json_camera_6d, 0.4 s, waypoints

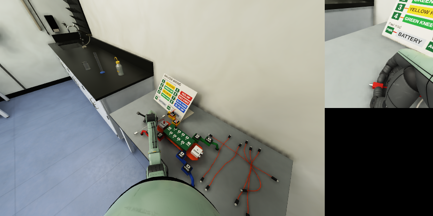R -151 103 1008, -46 50 73, 41 -61 67, 2, tips 23 40 128, 25 69 131, 8 53 89, -13 48 79. Base. Head 0 44. Camera 772, 0 -72 -69
{"arm": {"position": [-0.151, 0.103, 1.008], "rotation": [-0.786, -0.613, -0.082, 0.409, -0.615, 0.674], "gripper": 0.002, "thumb": [0.023, 0.040, 0.128], "index": [0.025, 0.069, 0.131], "middle": [0.008, 0.053, 0.089], "ring": [-0.013, 0.048, 0.079]}, "base": [0.000, 0.000, 0.000], "head": [0.000, 0.767]}

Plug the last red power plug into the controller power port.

{"arm": {"position": [-0.151, 0.104, 1.010], "rotation": [-0.786, -0.613, -0.082, 0.409, -0.614, 0.675], "gripper": 0.000, "thumb": [0.024, 0.048, 0.124], "index": [0.026, 0.061, 0.126], "middle": [0.008, 0.053, 0.085], "ring": [-0.013, 0.048, 0.075]}, "base": [0.000, 0.000, 0.000], "head": [0.000, 0.768]}
